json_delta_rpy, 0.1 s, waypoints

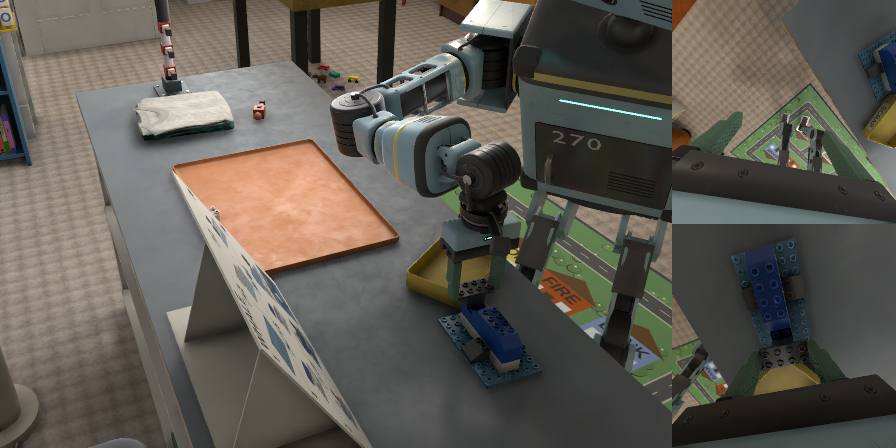R 527 -109 78, 0 1 -100, 74 -67 0, 63. L 428 205 235, 0 0 -100, 0 -100 0, 110. Base. Camera 1421 111 780, -74 -39 -55, -46 89 0

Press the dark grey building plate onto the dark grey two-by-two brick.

{"right": {"position": {"x": 0.0, "y": 0.3, "z": -4.0}, "rotation": {"roll": -0.3, "pitch": 0.2, "yaw": -0.5}, "grip": 0.41}, "left": {"position": {"x": 0.0, "y": -0.2, "z": 0.3}}, "base": {"forward": -0.3, "left": -0.1, "turn_left": 0.0}}
